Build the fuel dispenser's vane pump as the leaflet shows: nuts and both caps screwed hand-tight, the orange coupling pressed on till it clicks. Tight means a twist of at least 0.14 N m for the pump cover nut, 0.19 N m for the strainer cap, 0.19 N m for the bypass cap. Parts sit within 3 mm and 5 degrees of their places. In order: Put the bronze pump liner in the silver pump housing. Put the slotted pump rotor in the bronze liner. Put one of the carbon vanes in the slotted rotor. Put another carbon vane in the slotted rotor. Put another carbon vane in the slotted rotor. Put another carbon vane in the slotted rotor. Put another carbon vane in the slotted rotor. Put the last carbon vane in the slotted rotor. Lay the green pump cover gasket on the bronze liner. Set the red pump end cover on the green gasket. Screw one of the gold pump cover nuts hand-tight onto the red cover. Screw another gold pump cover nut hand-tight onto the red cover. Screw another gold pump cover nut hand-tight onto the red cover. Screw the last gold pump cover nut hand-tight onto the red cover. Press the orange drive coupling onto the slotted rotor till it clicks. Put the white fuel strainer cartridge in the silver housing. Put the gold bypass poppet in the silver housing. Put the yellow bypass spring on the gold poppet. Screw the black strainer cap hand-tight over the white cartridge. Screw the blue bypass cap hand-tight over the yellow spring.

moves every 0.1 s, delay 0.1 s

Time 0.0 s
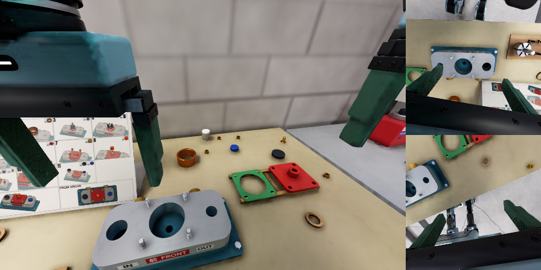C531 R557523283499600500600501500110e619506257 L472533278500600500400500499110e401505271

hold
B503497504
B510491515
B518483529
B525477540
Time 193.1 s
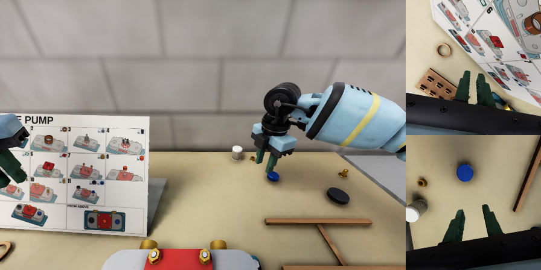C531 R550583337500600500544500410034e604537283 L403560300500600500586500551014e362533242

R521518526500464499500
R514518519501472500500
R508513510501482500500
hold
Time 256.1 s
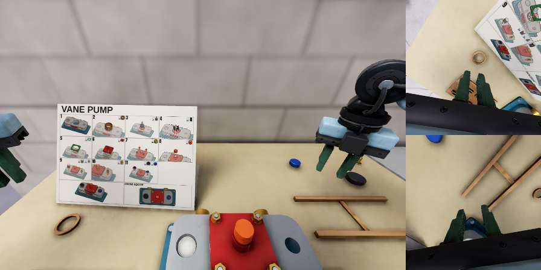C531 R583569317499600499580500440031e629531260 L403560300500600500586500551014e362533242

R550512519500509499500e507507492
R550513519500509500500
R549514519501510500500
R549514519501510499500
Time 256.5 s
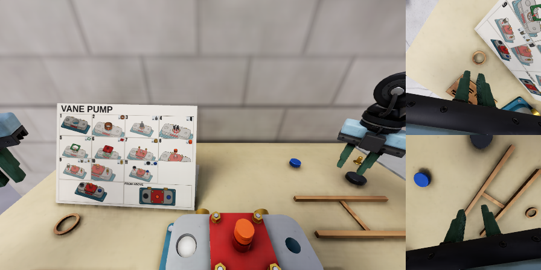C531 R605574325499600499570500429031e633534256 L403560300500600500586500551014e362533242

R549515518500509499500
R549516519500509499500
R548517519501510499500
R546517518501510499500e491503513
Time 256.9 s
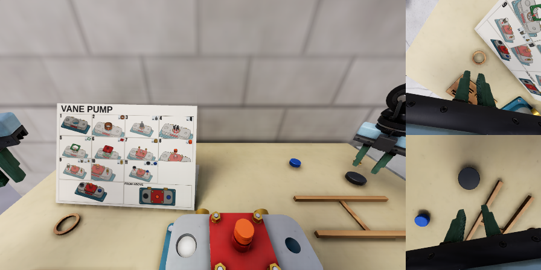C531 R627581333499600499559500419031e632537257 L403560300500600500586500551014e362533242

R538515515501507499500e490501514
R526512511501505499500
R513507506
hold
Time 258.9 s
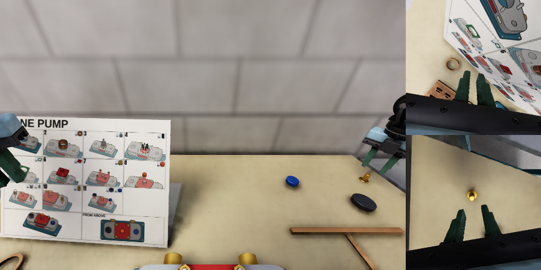C531 R642588339500600500550500414031e628539264 L403560300500600500586500551014e362533242

hold
hold
hold
hold
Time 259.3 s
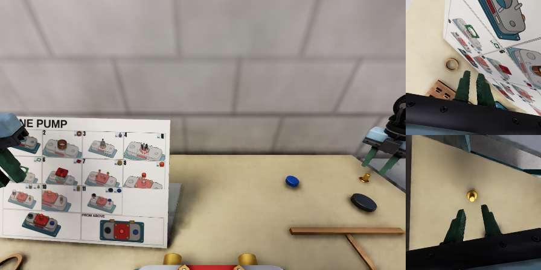C531 R642588339500600500550500414031e628539264 L403560300500600500586500551014e362533242

R504510502
R508519505
R507523504
R503520503
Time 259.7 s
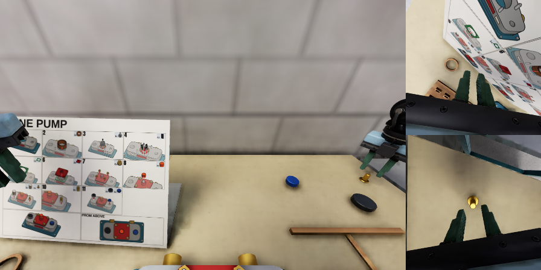C531 R644593341500600500550500413031e627541265 L403560300500600500586500551014e362533242

R501512501
hold
hold
R500500500500500500470
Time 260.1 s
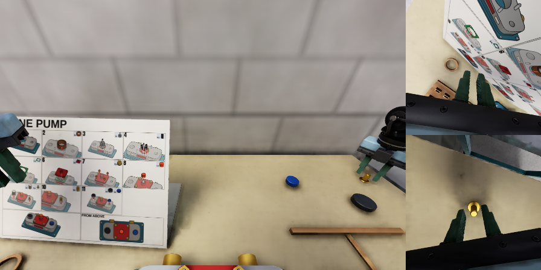C531 R644598341500600500550500414031e627543266 L403560300500600500586500551014e362533242

hold
hold
hold
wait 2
R491492495
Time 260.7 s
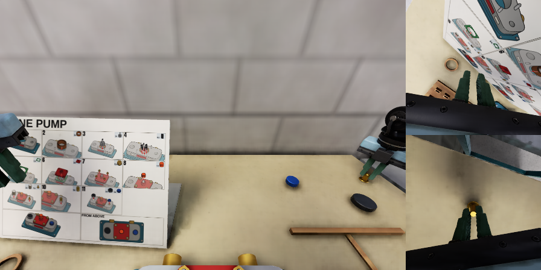C531 R644598341500600500550500414012e627543266 L403560300500600500586500551014e362533242

R481484490500499500500
R469483484500498500500
R459486480500497501500
R455488477499497501500
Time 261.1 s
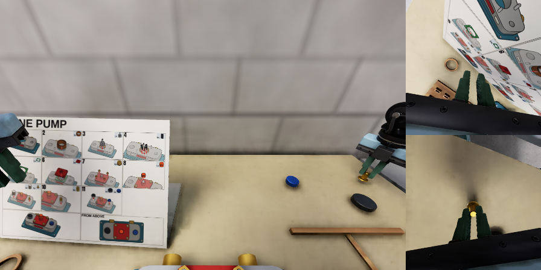C531 R636593337500600500552500414012e631541260 L403560300500600500586500551014e362533242

R453488477499497501500
R452489476499497501500e506494488
R452489476499497501500
R452490476499497501500
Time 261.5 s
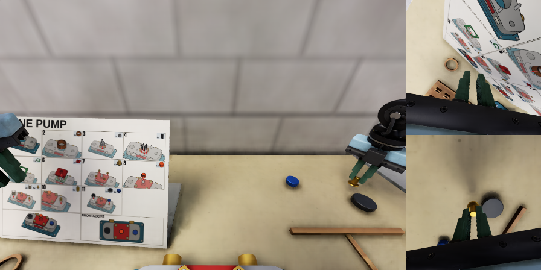C531 R616587327500600500556500417012e636539253 L403560300500600500586500551014e362533242

R452490477499497501500
R452489477500497501500
R452490476500497501500
R451490476499497501500e494491508
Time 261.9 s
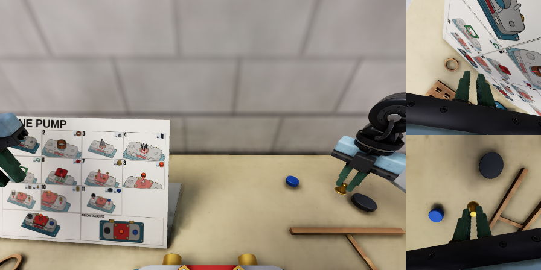C531 R595583316500600500559500420012e636538252 L403560300500600500586500551014e362533242

R451490477499497501500e491489512
R451490477499497500500e490490514
R452491476499497500500e486488517
R452491476499497501500e484487518
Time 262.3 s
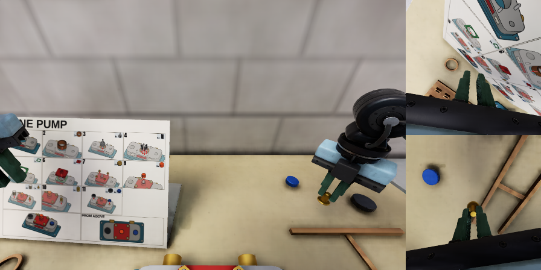C531 R574578306500600500563500422012e632534257 L403560300500600500586500551014e362533242

R451491476500497501500e481486520
R451491476500496501500e478487522
R452492477499496501500e473484523
R452492477499497501500
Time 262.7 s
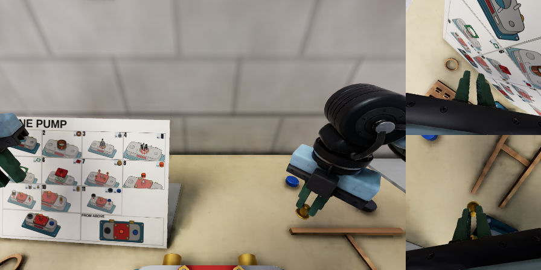C531 R553574295500600500567500426012e624528265 L403560300500600500586500551014e362533242

R453493477500497500500
R461497480
R471499486499498501500
R485500492499499501500
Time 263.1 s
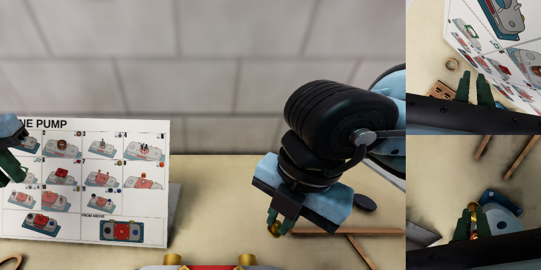C531 R534572285500600499570500429012e610521275 L403560300500600500586500551014e362533242

hold
R499500500
hold
B499500500
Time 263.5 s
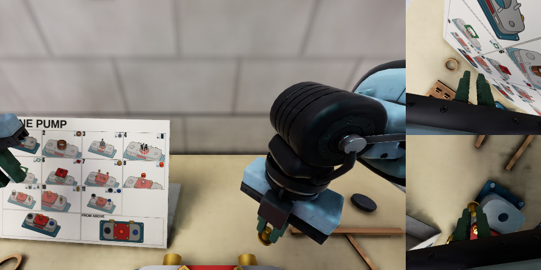C531 R530572283499600499570500429012e606521277 L403560300500600500586500551014e362533242

B491500500
B477500500
B463499500
B455499500
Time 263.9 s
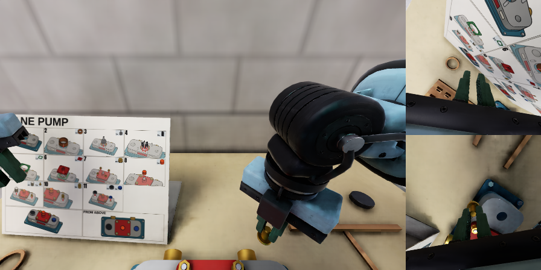C531 R529572283499600498571499429012e606521276 L403560299500600500586500551014e362533240

B456499500
B466499500
B483499500
hold
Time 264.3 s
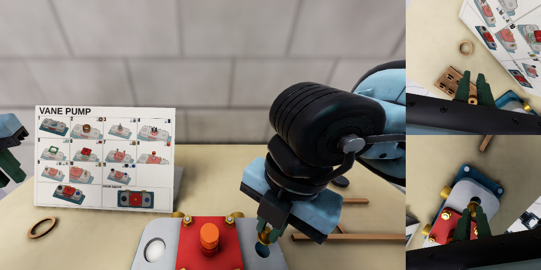C530 R529572283499600499571500429012e606521278 L403560300500600501586500551014e362534243

hold
hold
hold
hold
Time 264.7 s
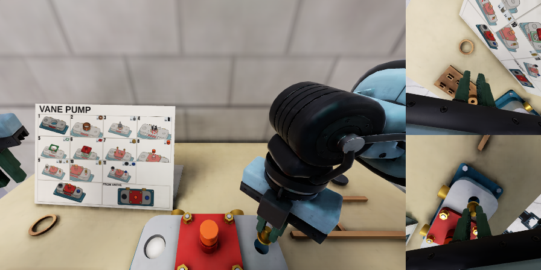C531 R529572283499600498571499429012e606521277 L403560300500600500586500551014e362533241

hold
hold
R500507500
R501514500
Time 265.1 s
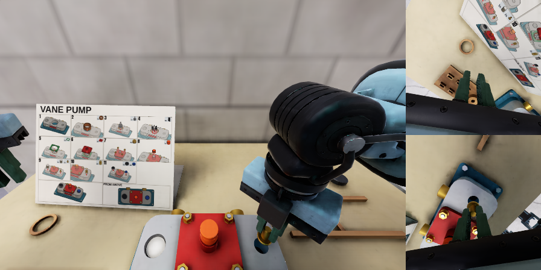C531 R529572283499600498571500429012e606521277 L403560300500600500586500551014e362533242

R501517500
R500516501
R500512500
R500508499
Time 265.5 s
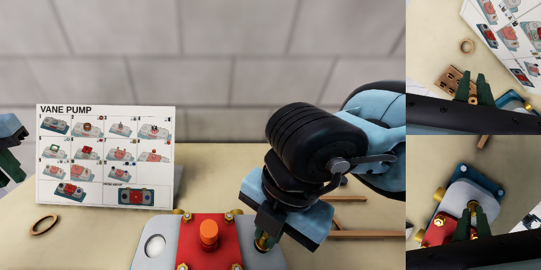C531 R530579283499600499571500429012e607524279 L403560300500600500586500551014e362533242

R500504500501499500500
hold
R500501500500500500500
hold
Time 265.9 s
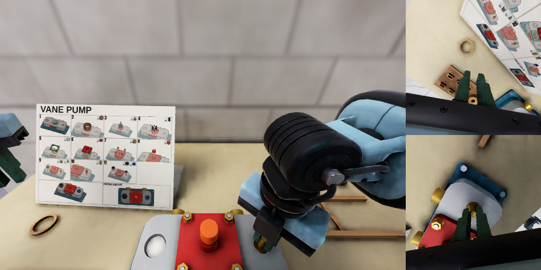C531 R530581283499600499571500430012e607526279 L403560300500600500586500551014e362533242

hold
hold
R500506500
R500512500
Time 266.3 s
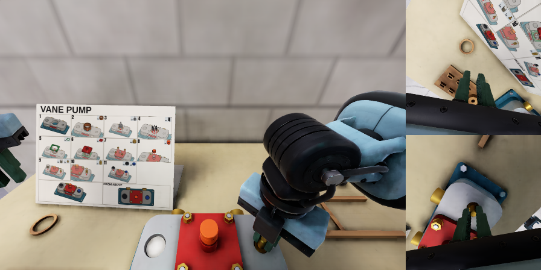C531 R530581283499600499571500430012e607526279 L403560300500600500586500551014e362533242

R500509500
R500502500500500500510
hold
hold
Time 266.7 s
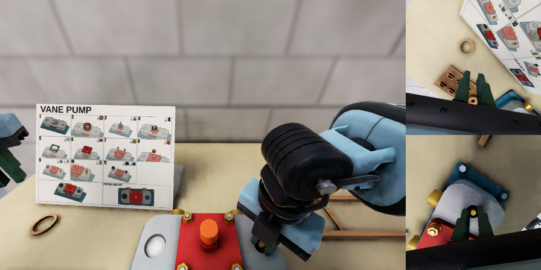C531 R530584283499600499571500429022e607528280 L403560300500600500586500551014e362533242

hold
hold
hold
R500495500
R502491500500500500516
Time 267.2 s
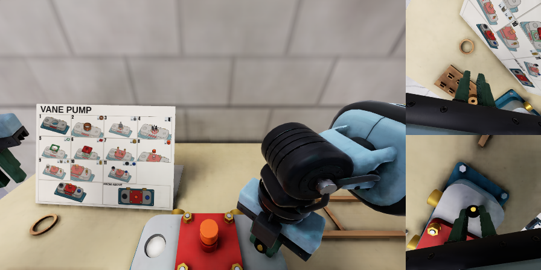C531 R530584283499600499571500429022e607528280 L403560300500600500586500551014e362533242

R512487499500502500500e513491489
R526486498500504500500
R539490496500505500500
R547495495500506500500
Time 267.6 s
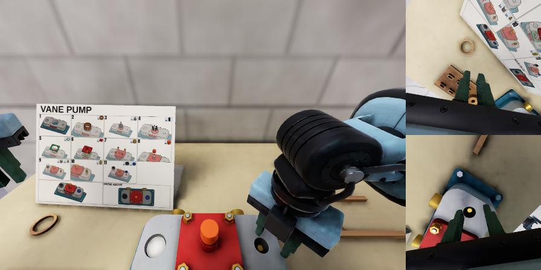C531 R535579283499600499569500427038e612525275 L403560300500600500586500551014e362533242

R550499494500506500500
R551501493500506499500e539513457
R550502491500506499500e536515454
R550502490500506500500e531517451
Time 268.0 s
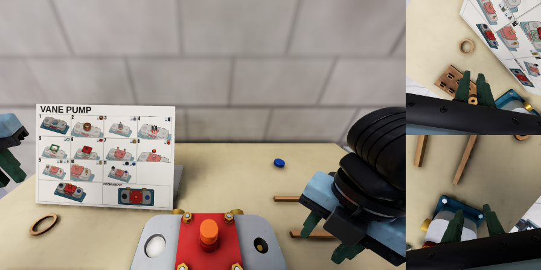C531 R557578280499600500562500421038e630530258 L403560300500600500586500551014e362533242

R550504489499506500500
R549504488499506499500
R548504486500506499500
R548505485500506499500
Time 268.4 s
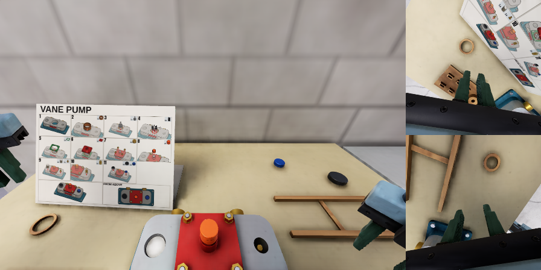C531 R579580275499600499554500416038e643539236 L403560300500600500586500551014e362533242

R548506484500506499500
R548506483500506499500
R547506482500506499500
R546507481500506500500
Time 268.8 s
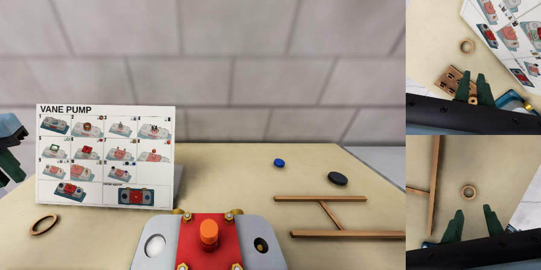C531 R600582268499600500546500411038e647549212 L403560300500600500586500551014e362533242

R545507479500506500500
R545507478500506499500e491503454
R545508477500506499500e488491454 Le500500500
R545509476500507499500e485482454
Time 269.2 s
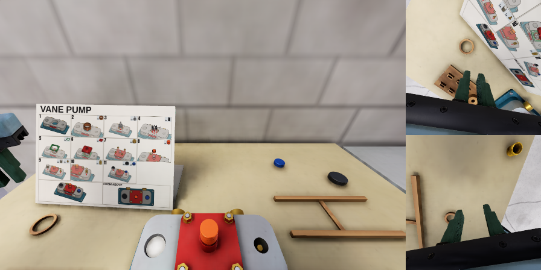C531 R620585259499600500538500408038e645554190 L403560300500600500586500551014e362533242

R543509475500507499500e484483460
R540508475500506499500e486494470
R533508479500504500500
R523509485500503500500
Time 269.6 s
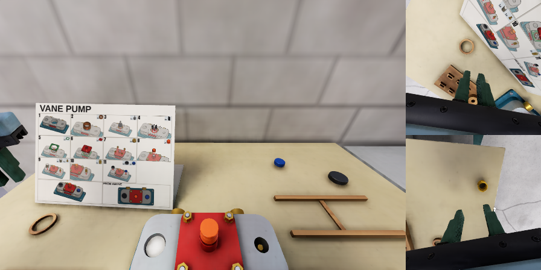C531 R639589248500600500529500404038e638549173 L403560300500600500586500551014e362533242

R511506493
R503501498500501499500
R500500500
hold
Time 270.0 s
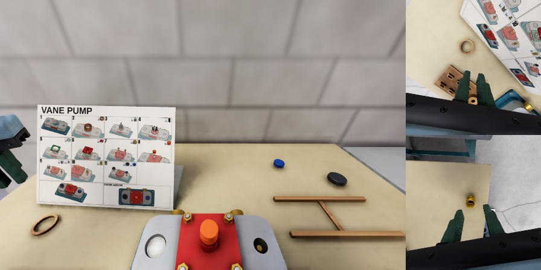C531 R645592244500600500526500403038e636549169 L403561300500600500586500551014e362534242

R500501501
R504506504
R507512506
R505514504
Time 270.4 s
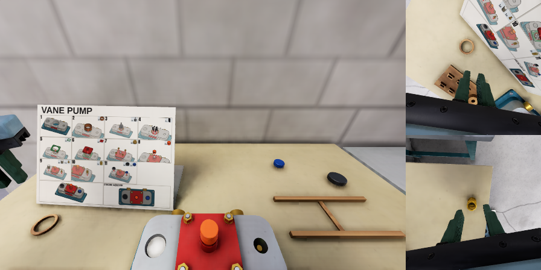C531 R647594245500600500526500403038e636549170 L403561300500600500586500551014e362534242

R502513501
R500508500
hold
hold
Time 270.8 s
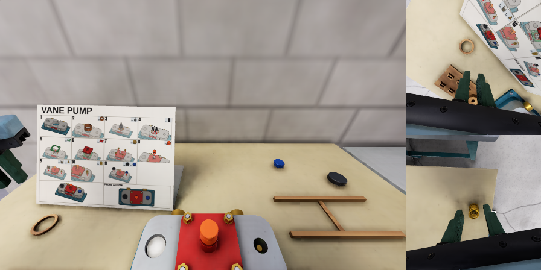C531 R647598246500600500526500403038e637549170 L403561300500600500586500551014e362534242

R500500500500500500462
hold
hold
hold
hold
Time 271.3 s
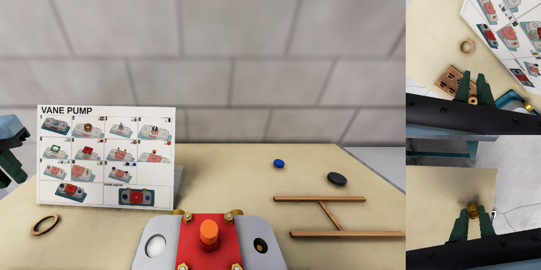C531 R647598246500600500526500403019e637549170 L403561300500600500586500551014e362534242

hold
R492493505500499500500e502502504
R483485511e505501509
R471483519500498500500e510502520
R461486524500497501500
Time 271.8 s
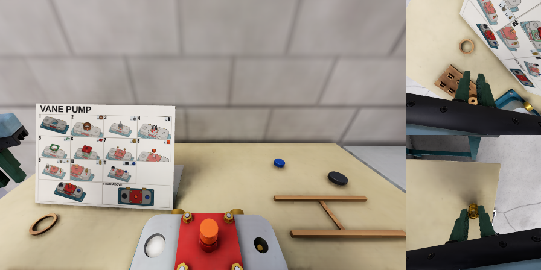C531 R644594248500600500527500404019e638548172 L403560300500600500586500551014e362533242

R456489526500497501500
R454490525500497500500
R453489524500497500500e513500540
R454489522500497501500
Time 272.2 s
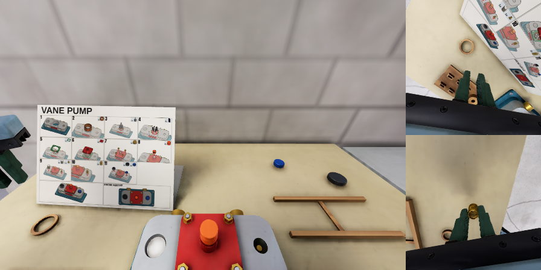C531 R625590259500600500531500405019e644548186 L403561300500600500586500551014e362534242

R453489521500497501500
R453491520500497501500
R451491519500497500500
R451491518500497500500
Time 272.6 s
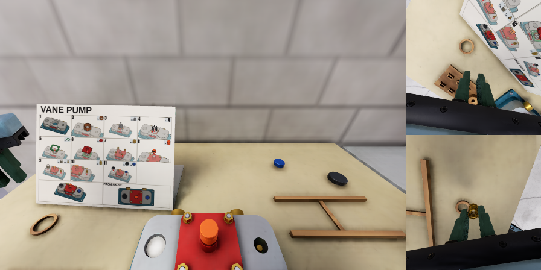C531 R604585268500600500535500406019e647547207 L403560300500600500586500551014e362534242

R451491516500496501500
R451491515500496501500
R450491514500497500500e482492561 Le500501500
R450492512500497500500
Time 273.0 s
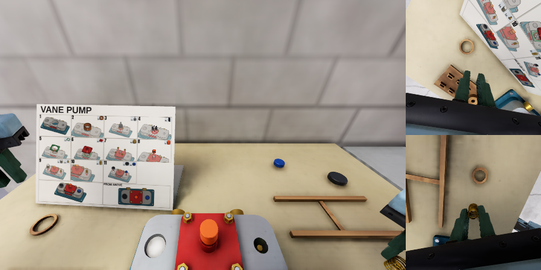C531 R583581276500600500540500408019e644546234 L403560300500600500586500551014e362534242

R450492511500497501500
R449492510500497501500
R448492509500497501500e464489550
R448493507500497501500e460488546
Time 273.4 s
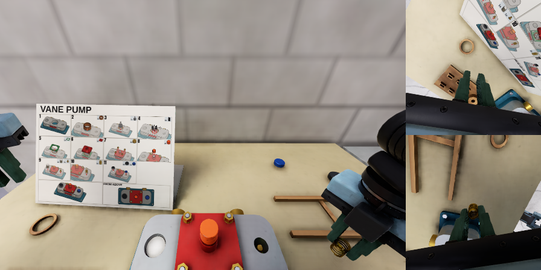C531 R560577280500600499544499410019e631541260 L403560300500600500586500551014e362533242

R448494506500497500500e457489541
R451495505500497500500e455488535
R460497503
R471500501501498501500
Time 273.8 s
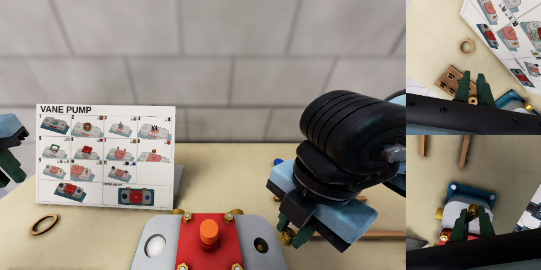C531 R538574283500600499548499413019e612536278 L403560300500600500586500551014e362533242

R485501500
hold
hold
hold
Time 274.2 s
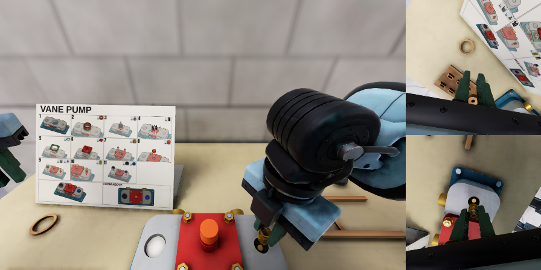C531 R529574283499600499550500413019e605535282 L403560300500600500586500551014e362533242

R501508500
R501516500499500499500
R501516500
R500512499
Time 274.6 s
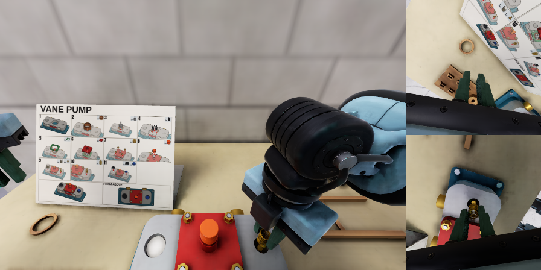C531 R530577283500600499550499413019e605537283 L403560300500600500586500551014e362533242

R500511500
R500510500
R500506500
hold
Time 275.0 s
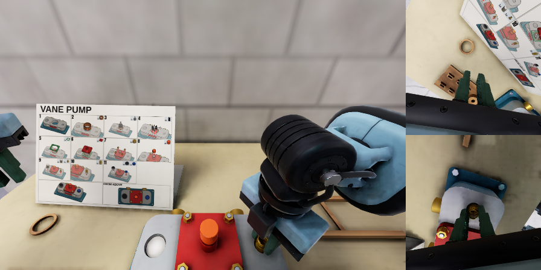C531 R530582283500600499550499413019e605540283 L403560300500600500586500551014e362533242

hold
R500503500
R501505500
R501504500
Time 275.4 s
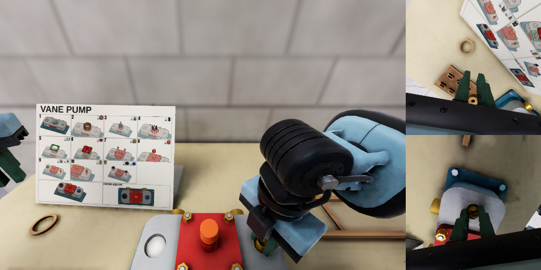C531 R530584283500600499550499413019e606541283 L403560300500600500586500551014e362533242

R500501500500500500510
hold
hold
hold
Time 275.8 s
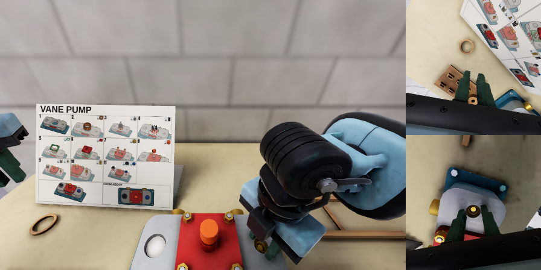C531 R530584283500600499550499413029e606541283 L403560300500600500586500551014e362533242

hold
hold
R500496500
R502491501500500500540
R511487507500499500540
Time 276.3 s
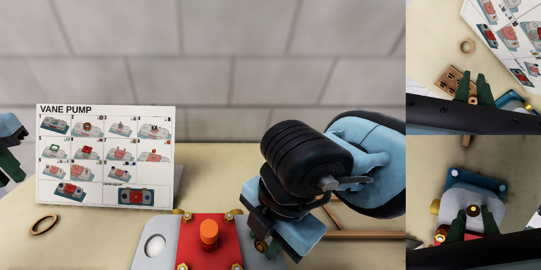C531 R530583283500600499550499413031e606541283 L403560300500600500586500551014e362533242

R522486514500498500536
R534490521500497500500e527498481
R542497525500496500500
R545501527500496500500
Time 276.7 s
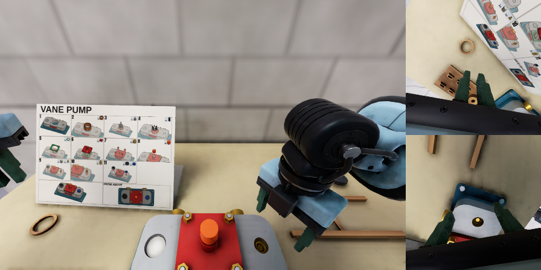C531 R541578291500600499553499415075e613540278 L403560300500600500586500551014e362534242

R544504527500497500500
R544505527501497499500
R544505527501496499500
R544506527500496500500
